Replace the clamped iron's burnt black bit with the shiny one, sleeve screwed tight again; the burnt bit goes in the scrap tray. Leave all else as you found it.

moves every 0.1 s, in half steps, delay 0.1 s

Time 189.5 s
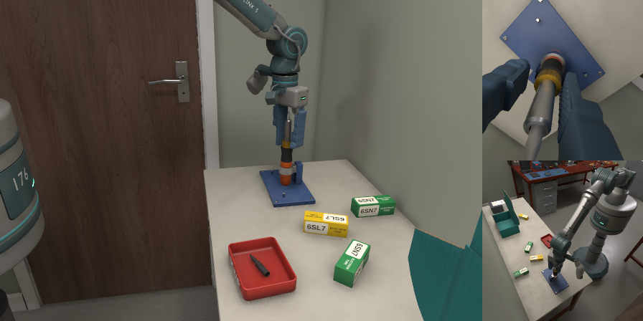C524 R526586463500600500430500572037e452473427

R498498498
hold
hold
R498496498500506500463
R498496498500516500500
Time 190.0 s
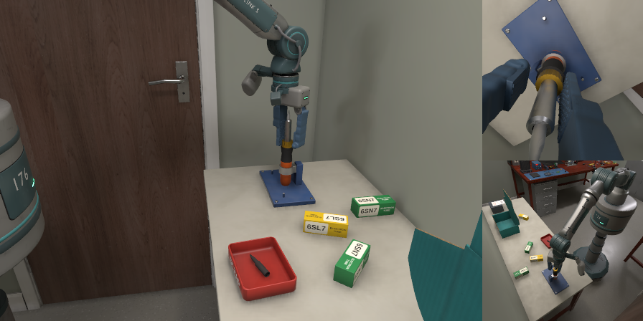C524 R526586462500600500424500566037e452473427

R500496500500536500500
R504496501500558498500
R504496503500572498500
R506496501500580498500
R506496501500582498500
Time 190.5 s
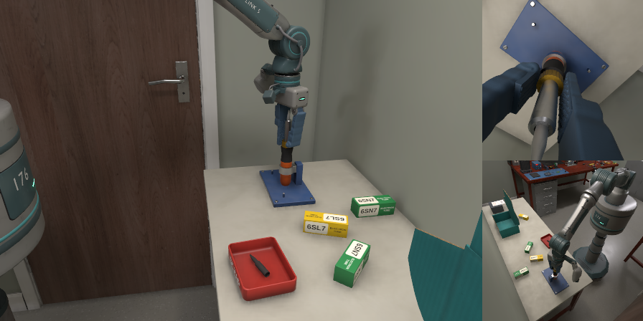C524 R527585463500600500454500589026e452475427

R506496499500584498500
R507496497500584498500
R507496495498584498500
R507496495498582498500
R506496493498580498500
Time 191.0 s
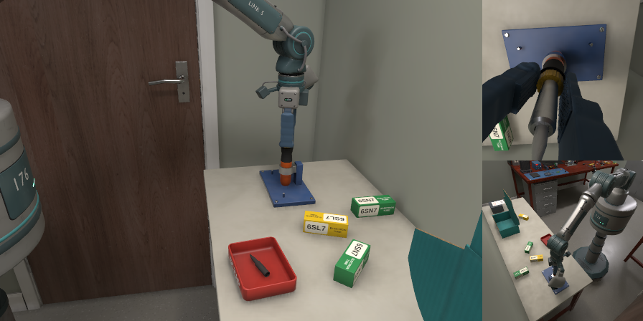C524 R530586463499600500527500596026e453478426

R504496493498570500500
R504496493498560500500
R502496492498552500500
R502496492498550500500
R500496492498550500500
